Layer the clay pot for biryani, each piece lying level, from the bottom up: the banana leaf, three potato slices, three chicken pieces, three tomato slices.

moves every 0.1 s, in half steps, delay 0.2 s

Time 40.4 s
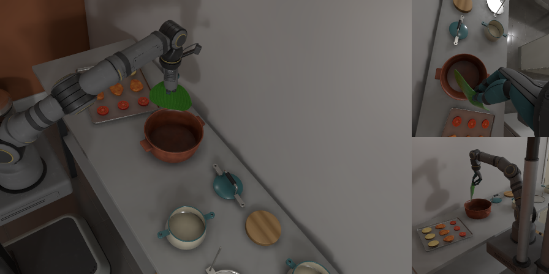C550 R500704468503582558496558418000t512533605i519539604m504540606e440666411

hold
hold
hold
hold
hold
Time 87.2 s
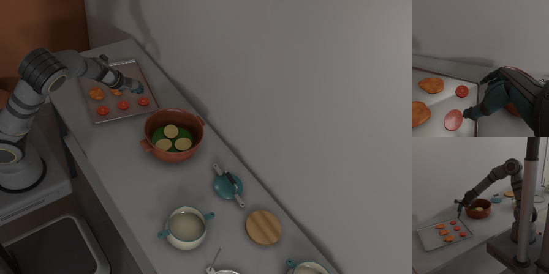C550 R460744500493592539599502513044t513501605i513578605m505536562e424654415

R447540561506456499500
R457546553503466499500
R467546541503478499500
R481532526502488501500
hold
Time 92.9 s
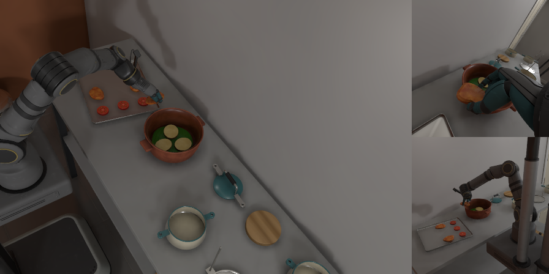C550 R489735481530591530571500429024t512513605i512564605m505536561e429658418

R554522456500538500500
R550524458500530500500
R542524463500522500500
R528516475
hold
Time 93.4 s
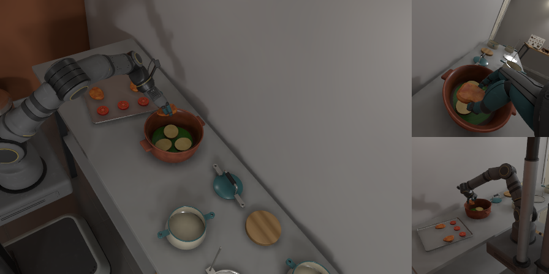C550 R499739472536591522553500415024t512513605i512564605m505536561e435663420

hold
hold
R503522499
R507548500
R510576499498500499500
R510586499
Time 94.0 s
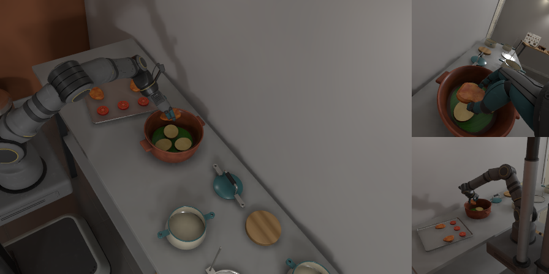C550 R501742471536591522551500414024t512513605i512564605m505536561e437666420

R506580499
R504566498
R501546498
R501532498
hold
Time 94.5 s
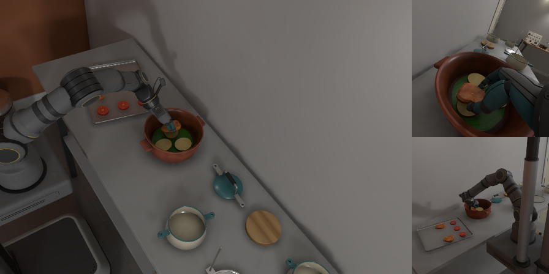C550 R503759470537591521551499414024t512513605i512564605m505536561e442674424

R500506500
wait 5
R500500500
hold
hold
Rt500501499i500499500
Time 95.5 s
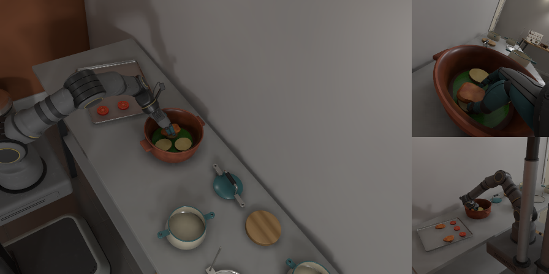C550 R503762470537591521551499414024t512513605i512564605m505536561e442675425

Rt500497500i500504501
Rt500492500i500509500m500500501
Rt501492500i501510500
Rt501493499
hold
Rt500498500i500501500
hold
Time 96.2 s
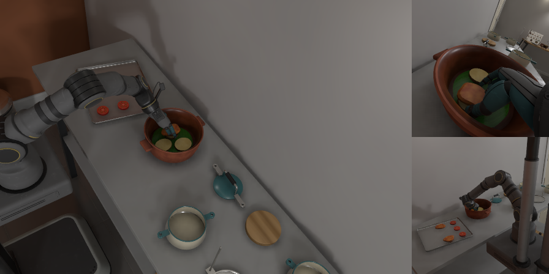C550 R503762471537591521551499414037t513505604i513574606m505536562e442675425

hold
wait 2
R500468500500496500500t500498500i500502500
R498440499500492500500
R496418500500478500500e475446461
R492420502500468500500
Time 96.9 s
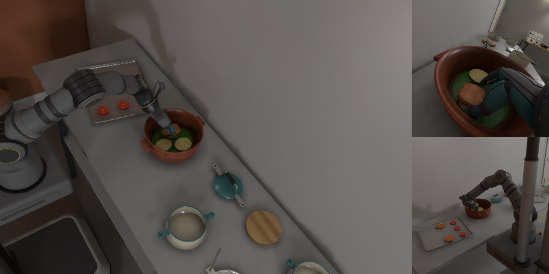C550 R503758471536590522553499415041t513502605i513576606m505536562e441672424

R490430508500458500500
R487442513500456500500
R479454522500454500500
R472464534500456500500
R461476551499456502500
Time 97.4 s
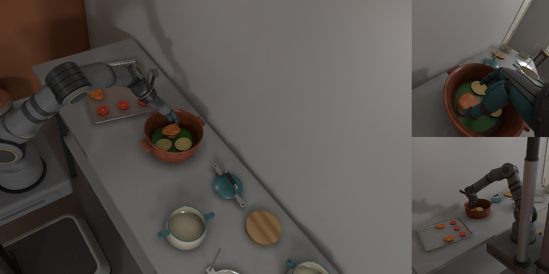C550 R499742474528590532577499436042t513502605i513577606m505536562e434661415

R453484565501456503500
R446496575502454501500
R443504580502454501500
R443512580500454500500
R444516578500456500500
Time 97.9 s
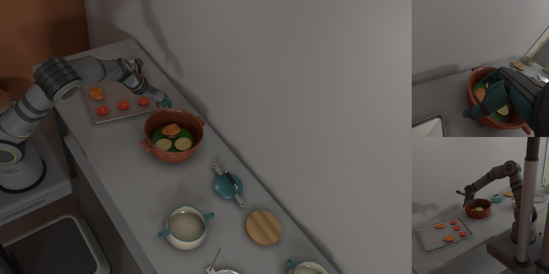C550 R489740487516591539593500463042t513502605i513577606m505536562e430658415

R446518575500456500500e514516516
R449520574500456500500
R452522574502456501500
R453524572502454501500
R453530572502454501500
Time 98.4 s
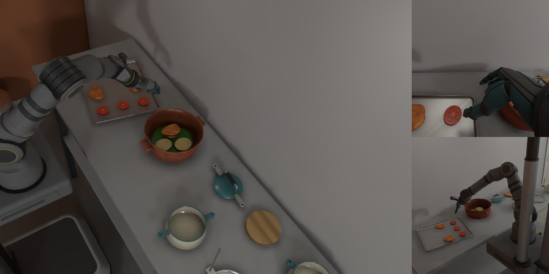C550 R476744504502591542600499496042t513502605i513577606m505536562e433661419

R454536570500456500500
R461544563500466500500
R472544549500478500500
R486532527502488501500
R495516511
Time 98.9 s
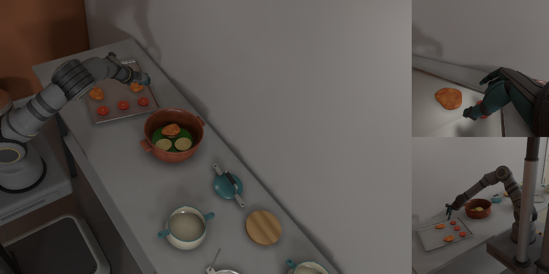C550 R466754520489591540597500526042t513502605i513577606m505536562e437668426

hold
hold
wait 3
R503496499
hold
hold
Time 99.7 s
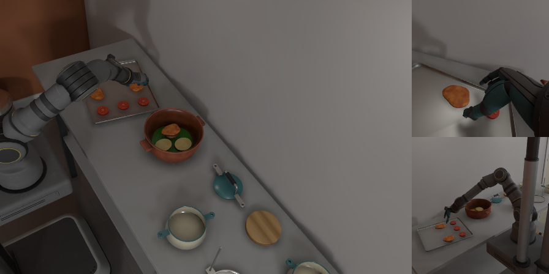C550 R466755521488591541596500527042t513502605i513577606m505536562e438670427

hold
R497510512
R495520527
R492534540
R492538542
R492540535e509544534
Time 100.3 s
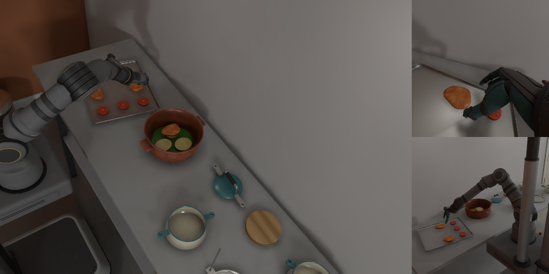C550 R465757523488591541596500527042t513502605i513577606m505536562e439673430

R495536527e507538526
R497532517e506532520
R498524511
hold
hold
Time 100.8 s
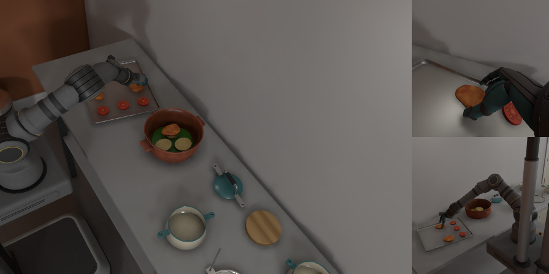C550 R464765530488591541596500527042t513502605i513577606m505536562e440681436

R501500498
R501500498
hold
Rt500502500i500498500
Rt500508500i500493500
Rt500511500i500489500
Rt500502500i500498500
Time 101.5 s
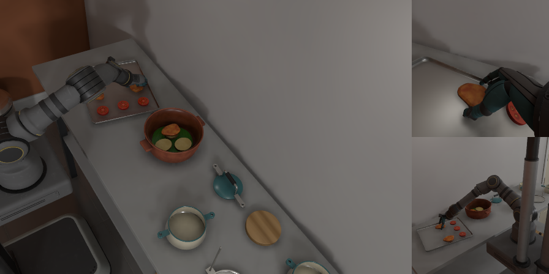C550 R463766531488591541596500527039t513503605i513574606m505536562e440682437

Rt500506500i500495500m500500498
Rt500510499i501491499m500500497
R501498498t500511499i501489499
R501484498t500512499i501489499m500500497
R502468497500502500500t500511499i500490499m500500497
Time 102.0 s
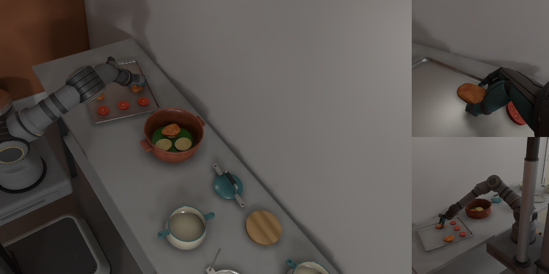C550 R463766531488591541596500527023t513514604i513564605m505536560e440682436

R508446486500510500500t500508499i500492499
R517430473500520500500i500495499m500500497
R526426458500532500500t500504500
R535432444500540500500t500503500i500498500
R541442434498544499500t500502500i500498500m500500501
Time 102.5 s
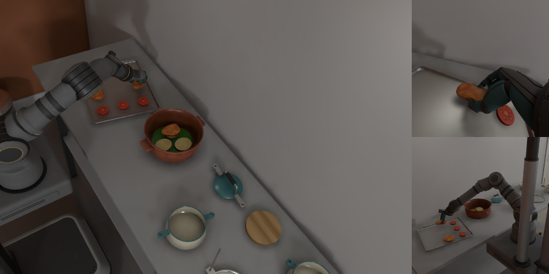C550 R466755527493590542599500517018t513518604i513560605m505537556e438674433

R543450430498546499500m500500502
R546454427500548500500i500498500m500500503e489468469
R548456424500548500500t500502500m500500503
R552458417500548500500m500500503
R557460413500546500500
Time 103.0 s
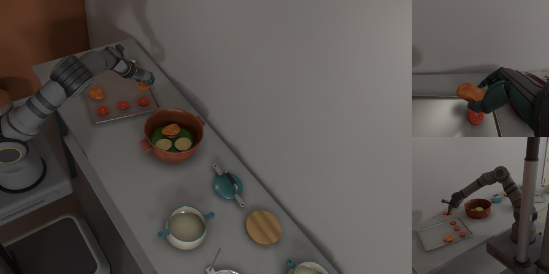C550 R476744512508590542598500482020t513516605i513562606m505536558e434666426

R558464411500546500500
R559468409499546502500i500498500m500500501
R559474409497548501500
R559482409497548501500m500500501
R558488414498548499500
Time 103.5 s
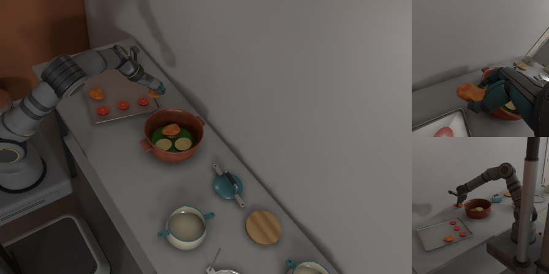C550 R489736492521591537586500449021t513516605i513563606m505536560e432661420

R557496416500546500500
R553502420500546500500
R550508423500546500500
R550516423500546500500
R551520426500542500500
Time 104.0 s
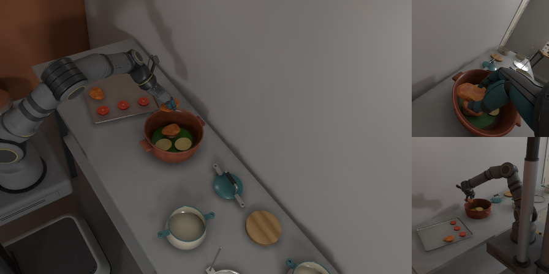C550 R502736474533591526563500422021t513516605i513563606m505536561e434661418

R546524434500532500500
R537522448498522499500e522520490
R523516467
hold
hold
